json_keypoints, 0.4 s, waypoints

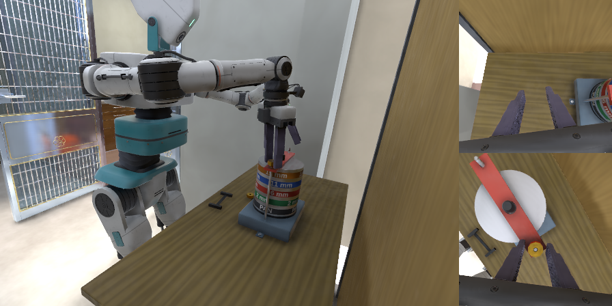R 543 -80 1004, 8 8 -99, 68 -73 0, 42. L 573 273 1001, 50 3 -87, 6 -100 0, 42. Base. Camera 657 -741 1224, -34 89 -30, 92 38 7
{"right": {"points": [534.1, -89.2, 1123.7, 521.9, -57.2, 1004.5, 564.4, -102.8, 1004.2]}, "left": {"points": [513.0, 269.3, 1104.9, 574.2, 241.9, 1000.6, 570.8, 303.7, 1000.7]}, "base": [0.0, 0.0, 0.000]}

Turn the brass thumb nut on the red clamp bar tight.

{"right": {"points": [542.8, -80.2, 1123.9, 515.0, -66.7, 1003.9, 570.8, -94.3, 1004.0]}, "left": {"points": [513.0, 269.3, 1104.9, 574.2, 241.7, 1000.7, 570.8, 303.5, 1000.8]}, "base": [0.0, -0.1, 0.000]}
